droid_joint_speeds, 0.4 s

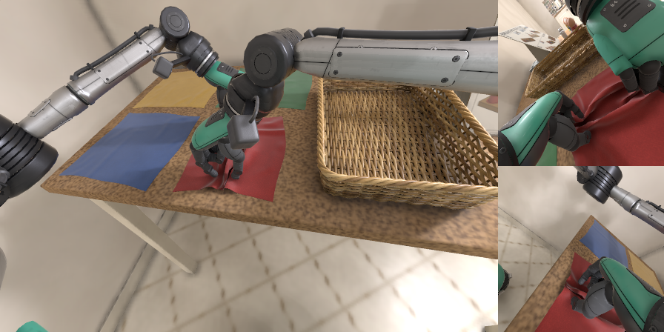R joints 118 6 -90 89 107 -55 -18, 441 202 815, 0 0 -100, -14 99 0, 16, tips 15 26 124, 15 69 126, 7 44 74, -10 40 66, -21 39 60. L joints 101 57 -70 86 114 -79 -55, 596 225 815, 1 -1 -100, -15 99 -1, 15, tips 15 -26 125, 14 -69 126, 7 -44 74, -10 -40 66, -22 -39 60. Torso joints 82. Base. Head 22 28. Camera 241 34 1097, 59 33 -73, 35 -93 -14

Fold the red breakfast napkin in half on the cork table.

[0.00, 0.00, 0.00, 0.00, 0.00, 0.00, 0.00, 0.94, 0.000, 0.012, 0.001, 0.000, -0.013, 0.000, 0.000, 0.000, 0.000, 0.000, 0.000, 0.000, 0.000, 0.000, 0.000, 0.00, 0.00, 0.00, 0.00, 0.00, 0.00, 0.00, 0.97, 0.000, -0.011, -0.002, 0.002, 0.013, 0.001, 0.000, 0.000, 0.000, 0.000, 0.000, 0.000, 0.000, 0.000, 0.000, 0.000, 0.000, 0.000, 0.000, 0.00, 0.00]
